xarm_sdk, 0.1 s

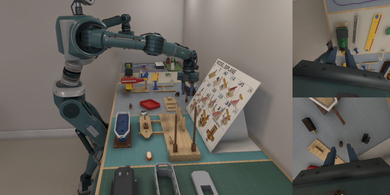R 540 -297 55, -2 0 -100, 69 -72 -2, 35. L 385 349 231, -1 0 -100, 80 -59 0, 26. Base. Camera -113 -1417 500, 32 88 -34, 94 -35 -2
right.set_servo_cartesian([540.3, -296.5, 55.1, -179.1, 1.1, 44.0])
right.set_gripper_position(269)
left.set_servo_cartesian([384.7, 349.1, 231.2, -179.7, 0.2, 53.6])
left.set_gripper_position(203)
base.move(0.0, 0.0, 0.0)

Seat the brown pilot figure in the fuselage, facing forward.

right.set_servo_cartesian([540.3, -296.5, 31.1, -179.1, 1.1, 43.5])
right.set_gripper_position(203)
left.set_servo_cartesian([384.7, 349.1, 231.2, -179.7, 0.3, 53.6])
base.move(0.1, 0.0, 0.0)
